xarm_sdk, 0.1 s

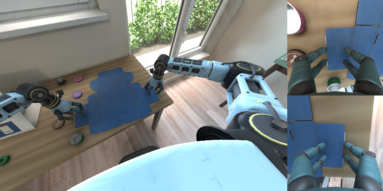R 462 -218 21, 0 14 -99, 0 -99 -14, 44, tips 19 -30 131, 19 30 131, -19 30 131, -19 -30 131. L 461 256 30, 0 -14 -99, 0 -99 14, 44, tips 19 30 131, 19 -30 131, -19 -30 131, -19 30 131. Base. Head -20 55. Camera 121 -25 536, 53 -20 -82, -35 -94 0
right.set_servo_cartesian([461.8, -218.1, 21.1, -172.0, 0.0, 0.1])
right.set_gripper_position(337)
right.move_thumb(18.6, -30.4, 130.8)
right.move_index(18.6, 30.1, 131.1)
right.move_middle(-18.6, 29.8, 131.0)
right.move_ring(-18.6, -30.1, 131.1)
left.set_servo_cartesian([461.0, 255.9, 29.9, 172.0, 0.1, -0.2])
left.set_gripper_position(332)
left.move_thumb(18.6, 29.7, 130.7)
left.move_index(18.6, -30.1, 130.7)
left.move_middle(-18.6, -30.1, 130.7)
left.move_ring(-18.6, 29.8, 131.0)
base.move(0.0, 0.0, 0.0)
head.move(-20.3, 55.3)

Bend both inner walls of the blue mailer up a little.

right.set_servo_cartesian([461.5, -218.2, 15.6, -172.0, 0.0, 0.0])
right.move_thumb(18.6, -30.6, 130.5)
right.move_index(18.6, 30.9, 131.1)
right.move_middle(-18.6, 29.7, 131.0)
right.move_ring(-18.6, -30.9, 131.1)
left.set_servo_cartesian([461.2, 256.4, 17.6, 172.0, -0.1, -0.1])
left.set_gripper_position(333)
left.move_thumb(18.6, 30.4, 130.4)
left.move_index(18.6, -30.3, 130.6)
left.move_middle(-18.6, -30.3, 130.6)
left.move_ring(-18.6, 30.5, 131.0)
base.move(0.0, 0.1, 0.0)
